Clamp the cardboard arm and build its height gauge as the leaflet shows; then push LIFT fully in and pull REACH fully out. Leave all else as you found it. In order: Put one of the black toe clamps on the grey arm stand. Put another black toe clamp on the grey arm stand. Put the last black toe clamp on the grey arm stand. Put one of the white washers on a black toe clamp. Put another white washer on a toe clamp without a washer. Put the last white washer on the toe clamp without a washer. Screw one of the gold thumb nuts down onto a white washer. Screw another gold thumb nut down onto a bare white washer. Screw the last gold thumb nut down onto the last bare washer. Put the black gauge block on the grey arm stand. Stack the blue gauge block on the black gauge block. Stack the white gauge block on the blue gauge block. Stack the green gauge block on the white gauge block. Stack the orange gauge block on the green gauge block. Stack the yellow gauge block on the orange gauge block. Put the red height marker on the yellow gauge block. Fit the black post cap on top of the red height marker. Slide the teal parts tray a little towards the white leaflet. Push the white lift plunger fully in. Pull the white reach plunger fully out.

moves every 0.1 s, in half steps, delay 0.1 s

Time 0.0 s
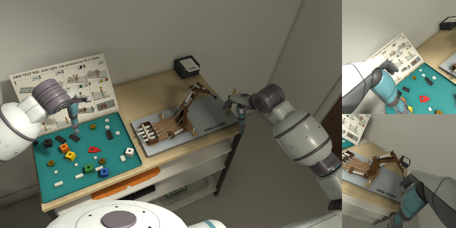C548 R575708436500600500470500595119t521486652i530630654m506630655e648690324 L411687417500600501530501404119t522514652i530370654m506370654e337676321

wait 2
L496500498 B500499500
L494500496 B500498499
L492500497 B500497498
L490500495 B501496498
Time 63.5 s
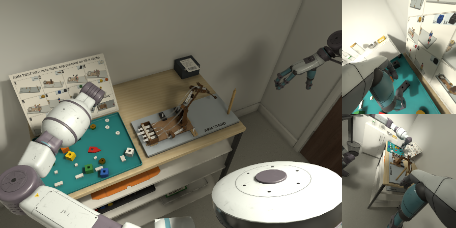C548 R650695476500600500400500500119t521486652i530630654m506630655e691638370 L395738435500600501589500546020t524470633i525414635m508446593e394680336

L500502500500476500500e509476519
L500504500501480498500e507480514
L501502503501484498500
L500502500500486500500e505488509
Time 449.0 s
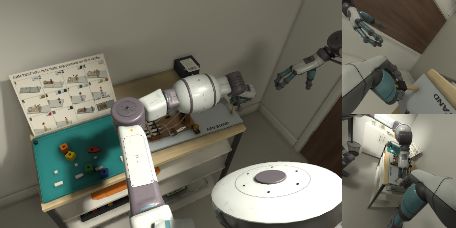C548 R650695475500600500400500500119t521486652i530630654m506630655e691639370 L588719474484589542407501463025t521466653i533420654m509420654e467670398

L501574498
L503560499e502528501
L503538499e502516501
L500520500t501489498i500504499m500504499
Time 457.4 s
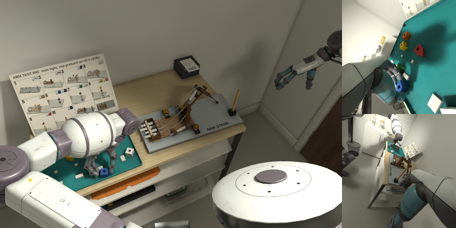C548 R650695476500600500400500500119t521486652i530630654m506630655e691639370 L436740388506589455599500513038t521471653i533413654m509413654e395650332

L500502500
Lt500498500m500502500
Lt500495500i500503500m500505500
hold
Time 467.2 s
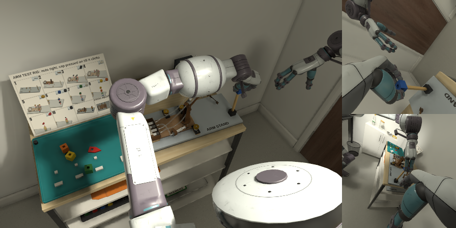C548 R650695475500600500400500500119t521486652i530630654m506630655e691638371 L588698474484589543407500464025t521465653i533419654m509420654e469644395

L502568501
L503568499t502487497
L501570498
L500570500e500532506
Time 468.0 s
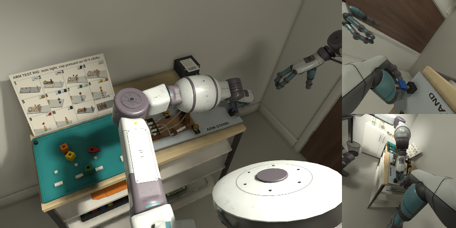C548 R650695476500600500400500500119t521486652i530630654m506630655e691638370 L588726474483589543407500464025t521465653i533419654m509420654e469657398

L502518501t501490498i500504499m500505499
L503508499t500496499i500501499m500502499
Lt500501500i500499500m500499500
hold
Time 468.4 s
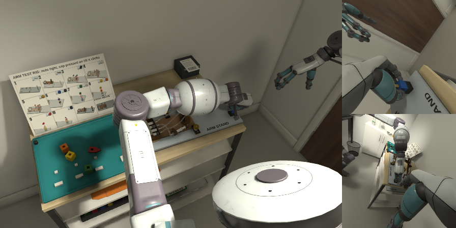C548 R650695476500600500400500500119t521486652i530630654m506630655e691638371 L588729474484589543407500464026t521466653i533419654m509420654e469660398

Li500499500m500499500
Lt501500500i500499500m500499500
Lt501502500i500497500m500497500
Lt501505500i500495501m500494500
Li500496500
Lt500502500
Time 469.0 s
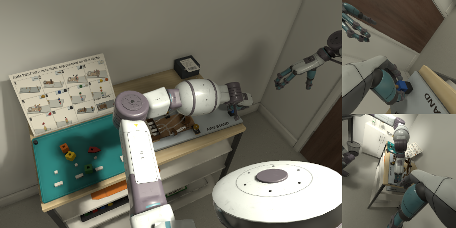C548 R650695476500600500400500500119t521486652i530630654m506630655e691638370 L588729474484589543407500464033t521470653i533416654m509416654e469660398

Li500499500
Lt500499500
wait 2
L499490502
L499480502
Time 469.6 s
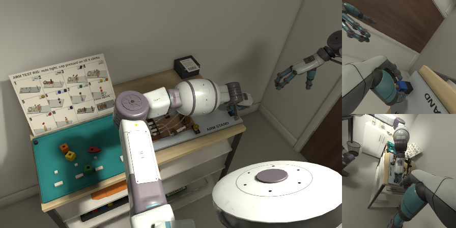C548 R650695476500600500400500500119t521486652i530630654m506630655e691638371 L588729474484589543407500464038t521471653i533413655m509413654e469660398

L500474500
L502474496t500501500i500499500m500499500e499482497
L502474475500504500500t500502500i500498500m500498500e492476494
L498476452500506500500e474480489
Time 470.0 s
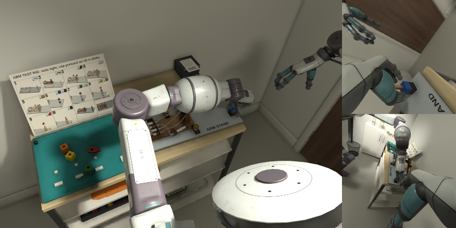C548 R650695476500600500400500500119t521486652i530630654m506630655e691638371 L588724473484589543407500464039t521472653i533412655m509412654e469658398

L478476437500508500500e454482481
L454482429498510499500e431482474
L432482433498512499500e414484462
L416496435497512501500e404496456
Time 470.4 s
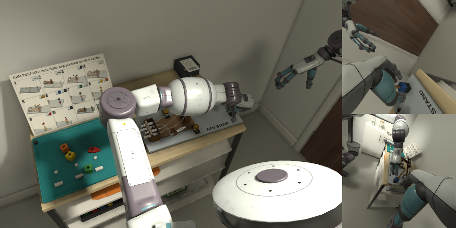C548 R650695475500600500400500500119t521486652i530630654m506630655e691638370 L582719459487588545404501471042t521473653i533411655m509411654e459653394

L411490444500512500500e400494448
Re500500500 L407498447497512501500e403498442
L405500452497514501500e406502440
Re498498499 L402502455497514501500e406504433
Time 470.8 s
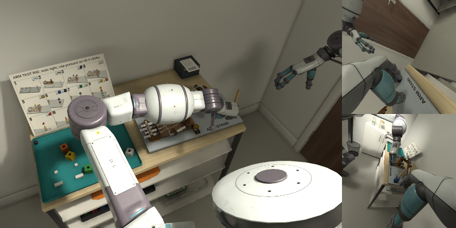C548 R650695476500600500400500500119t521486652i530630654m506630655e691638370 L563718447491588546402501480042t521473653i533411655m509411654e438652383

L401502457497512501500e409506428
L400504459497512501500e411508422
L399504461497512501500e415508417
L399506461497512501500e418520414
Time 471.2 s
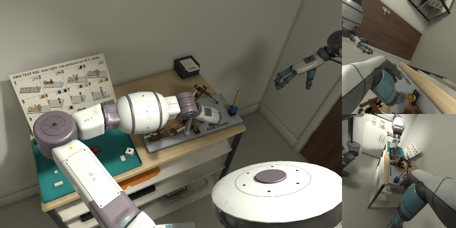C548 R650695476500600500400500500119t521486652i530630654m506630655e691638370 L542718437496588547400501490042t521473653i533411655m509411654e418654367

L400504465498512499500e427524414
Re498494499 L397508466497512501500e431524411
Re499502502 L397508466497512501500e437526411
L397510466497512501500e444532405
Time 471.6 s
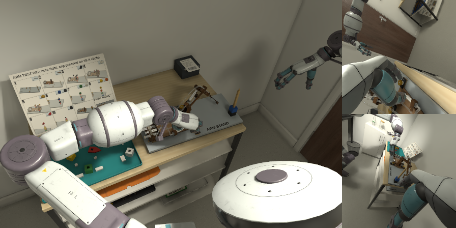C548 R650695475500600500400500500119t521486652i530630654m506630655e691637370 L520719429500588547400501500042t521473653i533411655m509411654e402658348

L398508469499512502500e449530408
L396512468497512501500e456528408
L396512470497512501500e463526411
L397512473499512502500e469526413
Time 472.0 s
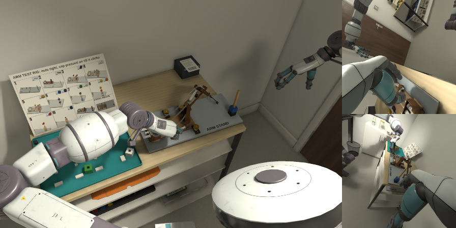C548 R650695476500600500400500500119t521486652i530630654m506630655e691638370 L498721422505588547400500509042t521473653i533411655m509411654e390665327

L399514471497512501500e474520420
L403514473497512501500
L412512477500510500500
L423512481500508500500
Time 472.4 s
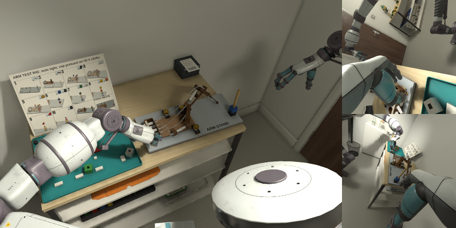C548 R650695476500600500400500500119t521486652i530630654m506630655e691638370 L477724416509588546402500518042t521473653i533411655m509411654e385670309

L439514486497506501500
L451514488497506501500
L464512492
L474508496499502502500
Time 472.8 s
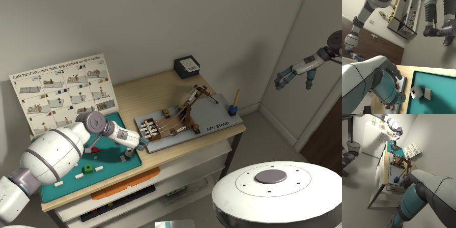C548 R650695476500600500400500500119t521486652i530630654m506630655e691638370 L465726412511588546403501523042t521473653i533411655m509411654e383673300

L482508497499502502500
L488508497
L492506499
hold
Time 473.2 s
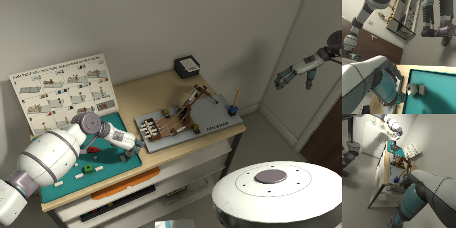C548 R650695476500600500400500500119t521486652i530630654m506630655e691638370 L461728412511588545403500524042t521473653i533411655m509411654e383673297

hold
hold
L500500500500502500500
hold
L500500500
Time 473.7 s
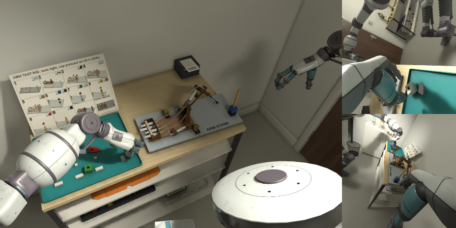C548 R650695476500600500400500500119t521486652i530630654m506630655e691638370 L461728412512588545403500525042t521473653i533411655m509411654e382674297

hold
L500502500
L500514500
L500528500
L499536502
L499538502
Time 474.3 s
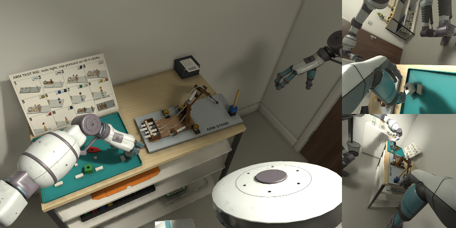C548 R650695476500600500400500500119t521486652i530630654m506630655e691638370 L461731412512588545403500525042t521473653i533411655m509411654e383674297

L500532500
L500524500
L498518499
L500514500e500496504
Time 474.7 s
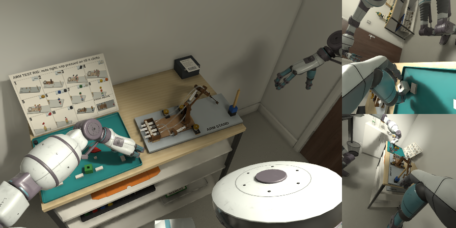C548 R650695476500600500400500500119t521486652i530630654m506630655e691638370 L461738412512588545403500525042t521473653i533411655m509411654e383675298

L501508498
hold
hold
Lt500497500i500502500m500502500
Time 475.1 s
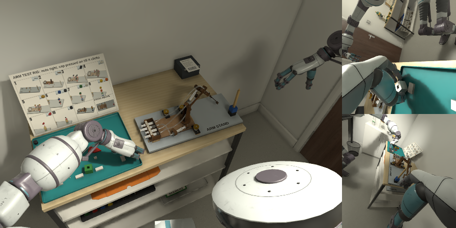C548 R650695476500600500400500500119t521486652i530630654m506630655e691638370 L461740412512588545403500525042t521473653i533411655m509411654e383675298

Lt500494500i500505500m500505500
Lt500494500i500505500
Lt500495500i500505500m500505500
Lt500495500i500505500m500505500
Lt500496500i500505500m500505500
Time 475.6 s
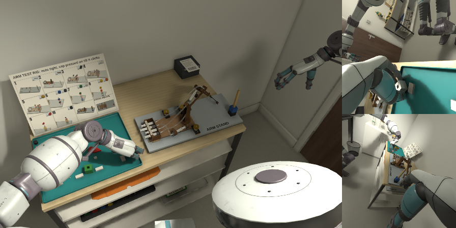C548 R650695476500600500400500500119t521486652i530630654m506630655e691638370 L461740412512588545403500525031t522467653i533416655m509416654e383675298

Lt500501500i500502500m500502500
Lt500495498i500502499m500502499
Lt501489497i500504498m500504498
Lt501484496i499506498m500505498
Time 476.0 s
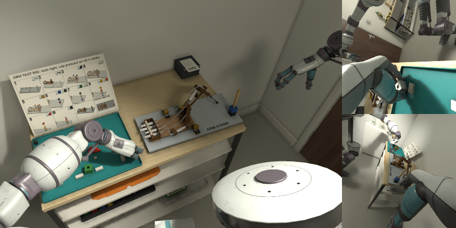C548 R650695476500600500400500500119t521486652i530630654m506630655e691638370 L461740412512588545403500525028t521467654i534419655m509419655e383675298

Lt501486497
Lm499506498
Li499507499
L500494500
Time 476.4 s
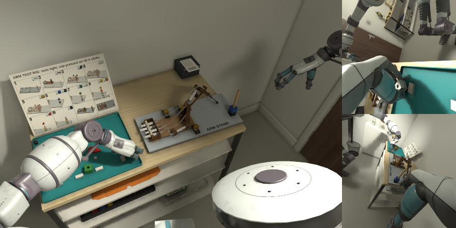C548 R650695476500600500400500500119t521486652i530630654m506630655e691638370 L461740412512588545403500525025t522464653i533419654m509419654e383675298

L499488502
L499484502
L500480500
L500472500
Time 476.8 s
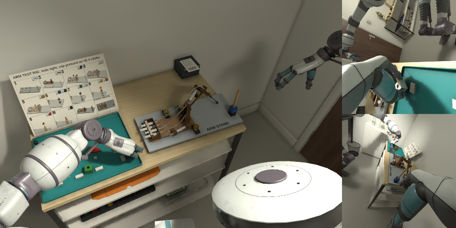C548 R650695476500600500400500500119t521486652i530630654m506630655e691638370 L461738412512588545403500525025t522464653i533419655m509419654e383675298

L500462500
L500458500
L500464500
L500480500
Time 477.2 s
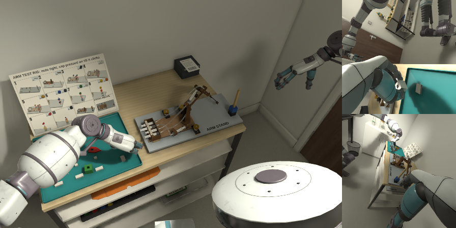C548 R650695476500600500400500500119t521486652i530630654m506630655e691638370 L461730412512588545403500525025t521464653i533419655m509419654e383674297

L499492502
hold
hold
hold
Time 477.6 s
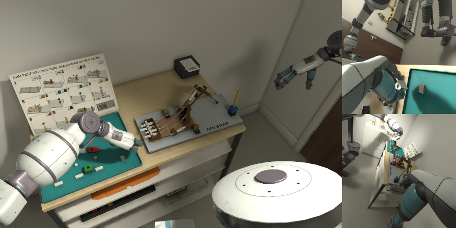C548 R650695476500600500400500500119t521486652i530630654m506630655e691638370 L461727412512588545403500525025t521464653i533419655m509419654e383673297

L524492510500496500500
L549482522500494500500
L572474536499490502500e510482560
L586468542500488500500e515474573
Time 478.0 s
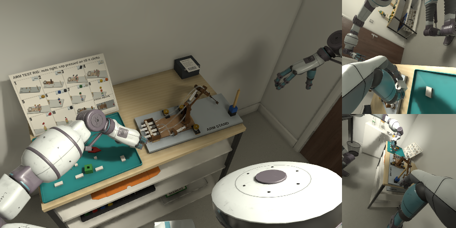C548 R650695475500600500400500500119t521486652i530630654m506630655e691638370 L468725415510589545402500521025t521464653i533419655m509419654e383673301

L592464544500488500500e519474579
L590466544501488498500e522474578
L590466544501488498500
L592464544501488498500
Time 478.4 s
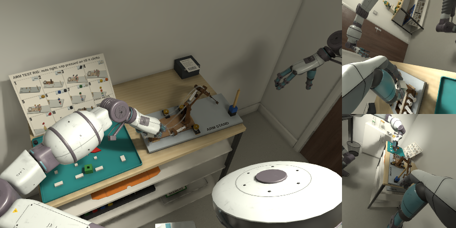C548 R650695476500600500400500500119t521486652i530630654m506630655e691638370 L487718425506589545401500512025t521464653i533419655m509419654e387667318

L592464544503486499500e536464580
L592466544503486499500e541462580
L592466544503488499500e547458580
L592468544501488498500e551460580
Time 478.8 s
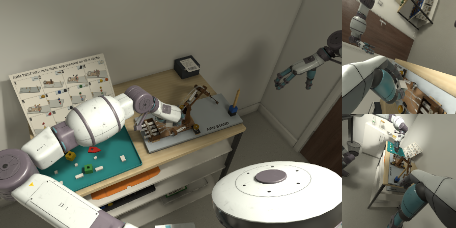C548 R650695476500600500400500500119t521486652i530630654m506630655e691638371 L507710435501589545400500502025t521464653i533419655m509419654e395659337

L592466544501488498500e557458577
L592468544501488498500e564456576
L592468544503488499500
L592466544503486499500
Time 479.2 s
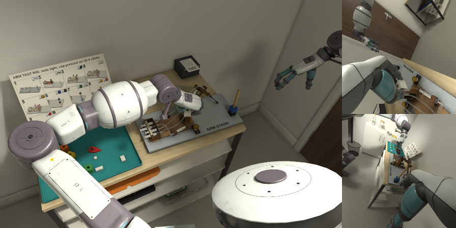C548 R650695476500600500400500500119t521486652i530630654m506630655e691638371 L527703444498589545400501493025t521464653i533419655m509419654e408650354

L592468544503486499500e577458566
L591470546502488501500e581454561
L592470544502488501500e584460558
L594472545501488498500e587466556
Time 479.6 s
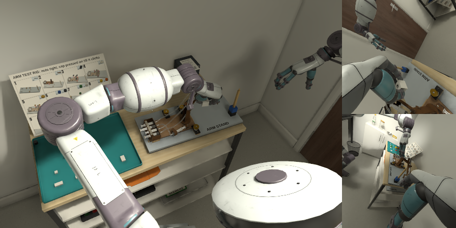C548 R650695476500600500400500500119t521486652i530630654m506630655e691638371 L547697454493589545401501483025t521464653i533419655m509419654e425641369

L593472547501488498500e592464551
L591474546503486499500
L589476546503486499500
L588478543503488499500e592480538
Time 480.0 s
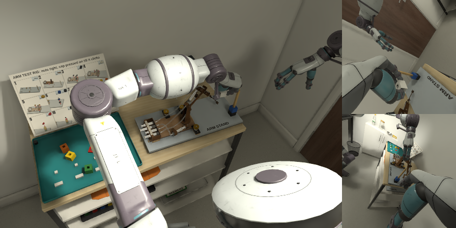C548 R650695476500600500400500500119t521486652i530630654m506630655e691638370 L567691464489589543404501473025t521464653i533419655m509419654e445633381

L577486538503490499500e583482530
L562490532503492499500e570490525
L542496524502494501500e551494517
L528502516502496501500
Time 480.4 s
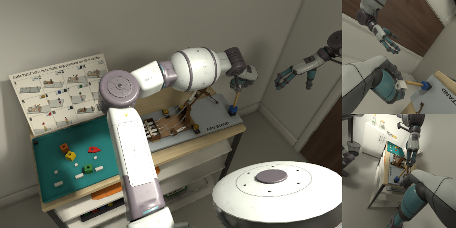C548 R650695476500600500400500500119t521486652i530630654m506630655e691638370 L583688471487589543406502467025t521464653i533419655m509419654e463630388

L518504509503498499500
L512506507
L508506506501498498500
L507506503
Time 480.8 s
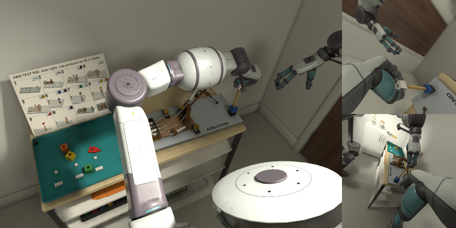C548 R650695476500600500400500500119t521486652i530630654m506630655e691638371 L587689473486589543406502465025t521464653i533419655m509419654e469630390

L506504502
hold
hold
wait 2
L500504500
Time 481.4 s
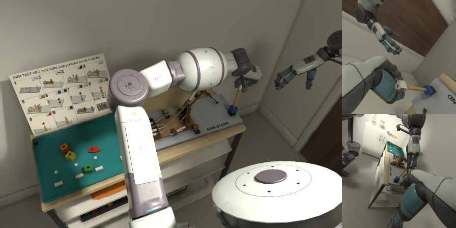C548 R650695476500600500400500500119t521486652i530630654m506630655e691638370 L588690474486589543407503464025t521464653i533419655m509419654e470631391

L500508500
L500512500
L500512500
L500514500
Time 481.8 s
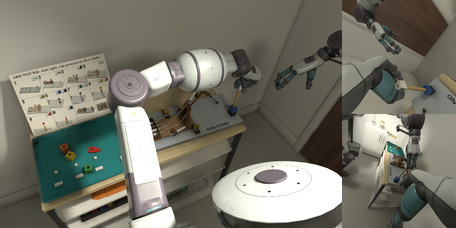C548 R650695476500600500400500500119t521486652i530630654m506630655e691638370 L588691474486589543407503464025t521464653i533419655m509419654e470632391

L500514500
L500510500
L500506500e505490498
L500506500e505490498
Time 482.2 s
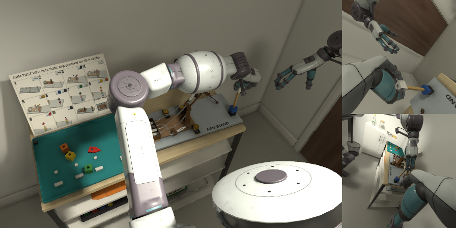C548 R650695476500600500400500500119t521486652i530630654m506630655e691638370 L588694474486589543407503464025t521464653i533419655m509419654e470633391

L503504499e504500502
Le501506503
L500502500
hold
